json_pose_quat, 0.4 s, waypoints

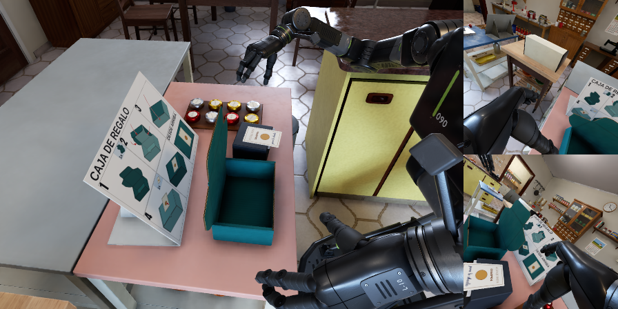R 440 -366 221, 36 28 -89, 70 55 46, 96, tips 15 -12 123, 23 106 124, 6 106 125, -10 40 66, -22 39 60. L 439 247 337, 33 -65 -68, -76 -61 21, 96, tips 15 12 123, 21 -106 124, 4 -106 125, -13 -107 122, -28 -104 102. Base. Camera 523 415 687, -1 -70 -71, -100 3 -2
{"right": {"position": [0.440, -0.366, 0.221], "rotation": [0.104, 0.424, 0.874, 0.211], "gripper": 0.096, "thumb": [0.015, -0.012, 0.123], "index": [0.023, 0.106, 0.124], "middle": [0.006, 0.106, 0.125], "ring": [-0.010, 0.040, 0.066], "little": [-0.022, 0.039, 0.060]}, "left": {"position": [0.439, 0.247, 0.337], "rotation": [0.255, 0.843, -0.361, 0.307], "gripper": 0.096, "thumb": [0.015, 0.012, 0.123], "index": [0.021, -0.106, 0.124], "middle": [0.004, -0.106, 0.125], "ring": [-0.013, -0.107, 0.122], "little": [-0.028, -0.104, 0.102]}, "base": [0.000, 0.000, 0.000]}

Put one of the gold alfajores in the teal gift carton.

{"right": {"position": [0.432, -0.453, 0.200], "rotation": [0.248, 0.375, 0.876, 0.175], "middle": [0.005, 0.106, 0.125]}}
